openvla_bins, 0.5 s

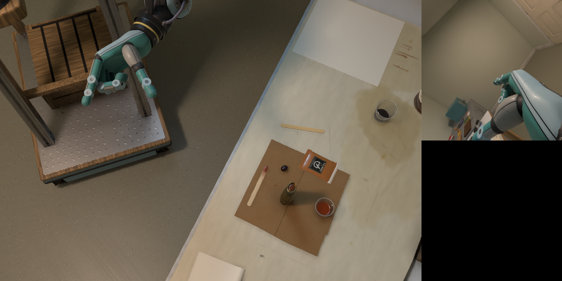R -168 -81 830, 15 93 -34, -99 13 -7, 72, tips 15 -12 123, 16 105 124, 6 43 74, -10 40 66, -21 39 60. Camera 1098, -2 -36 -93

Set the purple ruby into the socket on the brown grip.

128 139 160 128 128 128 190 128 128 128 128 128 128 128 128 128 128 128 128 128 128 128
